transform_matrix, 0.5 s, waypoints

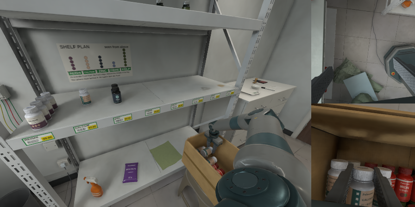R 331 -835 331, -4 -13 -99, -96 27 0, 42. L 503 549 1105, 0 0 -100, 0 -100 0, 128. Base. Head -40 28. Camera 123 -60 1107, 68 -57 -46, -64 -77 0
right matrix: -0.266 -0.963 -0.038 0.331 -0.954 0.269 -0.133 -0.835 0.138 0.001 -0.990 0.331; gripper: 0.042
left matrix: 1.000 0.001 -0.002 0.503 0.001 -1.000 0.000 0.549 -0.002 0.000 -1.000 1.105; gripper: 0.128
base: 0.000 0.000 0.000
head: -0.700 0.480

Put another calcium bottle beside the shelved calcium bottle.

right matrix: 0.056 -0.948 0.313 0.351 -0.958 -0.140 -0.252 -0.775 0.283 -0.286 -0.916 0.515; gripper: 0.032
left matrix: 1.000 0.001 -0.001 0.503 0.001 -1.000 -0.001 0.549 -0.001 0.001 -1.000 1.105
